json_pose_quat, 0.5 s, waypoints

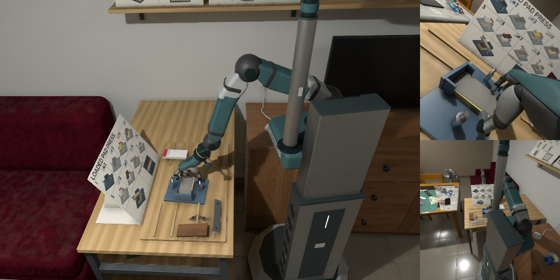R 87 563 40, -10 1 -99, 22 98 -1, 34, tips 15 13 112, 15 81 114, 6 43 69. Base. Camera -949 545 1099, 78 -7 -63, -12 -99 -4
{"arm": {"position": [0.087, 0.563, 0.040], "rotation": [0.051, -0.111, -0.993, -0.001], "gripper": 0.034, "thumb": [0.015, 0.013, 0.112], "index": [0.015, 0.081, 0.114], "middle": [0.006, 0.043, 0.069]}, "base": [0.000, 0.000, 0.000]}

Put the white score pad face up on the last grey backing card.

{"arm": {"position": [0.118, 0.563, 0.065], "rotation": [0.057, -0.144, -0.988, -0.008], "gripper": 0.037, "thumb": [0.015, 0.011, 0.113], "index": [0.016, 0.082, 0.114], "middle": [0.006, 0.043, 0.075]}}
